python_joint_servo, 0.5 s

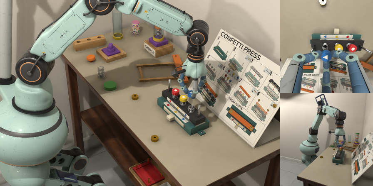R joints 38 29 77 8 66 -102, 440 -343 929, 0 1 -100, 49 87 1, 24, tips 0 -21 146, 18 10 146, -15 8 146. Torso joints 174. Camera -411 -1371 1895, 42 69 -59, 86 -52 0
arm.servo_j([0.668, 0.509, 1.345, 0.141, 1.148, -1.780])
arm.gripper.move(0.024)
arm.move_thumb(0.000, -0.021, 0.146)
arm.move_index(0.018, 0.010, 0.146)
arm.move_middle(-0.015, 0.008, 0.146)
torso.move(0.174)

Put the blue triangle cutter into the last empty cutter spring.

arm.servo_j([0.664, 0.525, 1.346, 0.131, 1.129, -1.768])
arm.gripper.move(0.009)
arm.move_thumb(0.000, -0.012, 0.141)
arm.move_index(0.005, 0.002, 0.140)
arm.move_middle(-0.003, 0.001, 0.140)
